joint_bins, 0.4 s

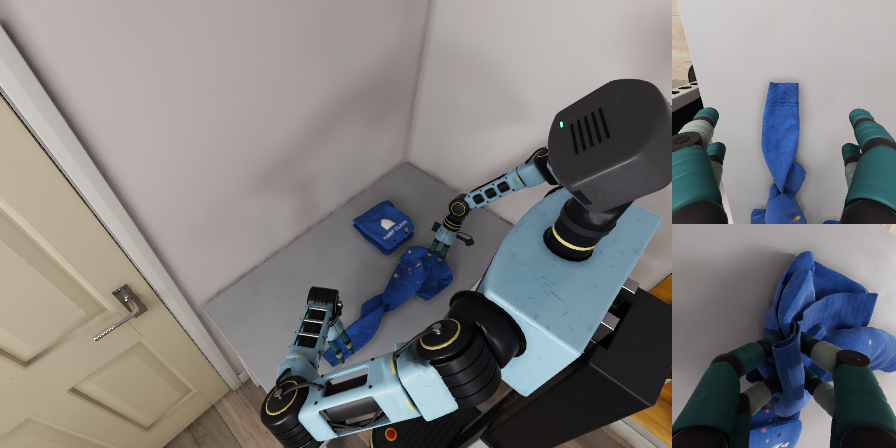R joints 44 58 -97 79 100 -34 -97, 362 -297 61, 0 35 -94, -25 91 33, 3, tips 18 -6 132, 19 14 132, -19 18 130, -19 -1 130. L joints 44 51 -83 101 -123 67 55, 380 208 140, -2 -3 -100, 100 0 -2, 112, tips 19 66 131, 19 -66 131, -19 -66 131, -19 66 131. Torso joints 939. Base. Camera 52 480 1146, 47 -44 -76, -70 -72 -2

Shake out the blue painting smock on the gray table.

128 128 128 128 128 128 128 0 128 128 128 128 128 128 128 128 128 128 128 128 144 125 104 126 127 120 143 255 128 128 128 128 128 128 128 128 128 128 128 128 128 128 128 128
